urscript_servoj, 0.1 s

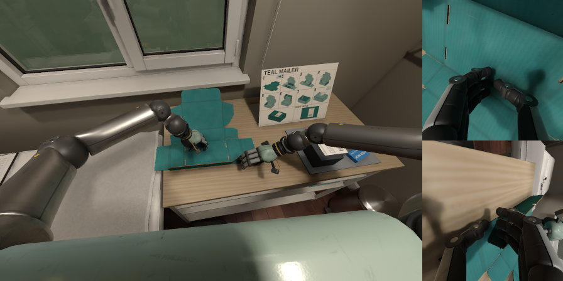R joints 78 68 -116 108 -28 25 37, 416 -194 39, -2 74 -67, -2 67 74, 11, tips 0 -15 144, 23 15 146, 0 14 146, -23 13 146. L joints 61 28 -76 91 -66 -20 72, 537 12 23, 13 -35 -93, -32 87 -38, 4, tips 0 11 144, 23 -10 147, 0 -11 147, -23 -10 147. Torso joints 733. Base. Head -5 55. Camera 124 -8 669, 57 -5 -82, -9 -100 0
servoj([1.3676, 1.1880, -2.0232, 1.8843, -0.4894, 0.4330, 0.6497]) # right
rq_move(232) # right
set_thumb([0.000, -0.015, 0.144]) # right
set_index([0.023, 0.015, 0.146]) # right
set_middle([0.000, 0.014, 0.146]) # right
set_ring([-0.023, 0.013, 0.146]) # right
servoj([1.0642, 0.4811, -1.3345, 1.5947, -1.1576, -0.3528, 1.2523]) # left
rq_move(247) # left
set_thumb([0.000, 0.011, 0.144]) # left
set_index([0.023, -0.010, 0.147]) # left
set_middle([0.000, -0.011, 0.147]) # left
set_ring([-0.023, -0.010, 0.147]) # left
set_torso([0.733])
set_base([0.000, 0.000, 0.0000])
set_head([-0.0871, 0.9614])

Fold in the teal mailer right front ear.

servoj([1.3765, 1.1029, -1.9780, 1.8410, -0.5016, 0.4269, 0.7187]) # right
rq_move(243) # right
set_thumb([0.000, -0.013, 0.145]) # right
set_index([0.023, 0.012, 0.146]) # right
set_middle([0.000, 0.011, 0.146]) # right
set_ring([-0.023, 0.010, 0.146]) # right
servoj([1.0530, 0.4805, -1.3412, 1.5867, -1.1483, -0.3553, 1.2457]) # left
rq_move(211) # left
set_thumb([0.000, 0.029, 0.150]) # left
set_base([0.000, 0.000, 0.0003])
set_head([-0.0855, 0.9606])
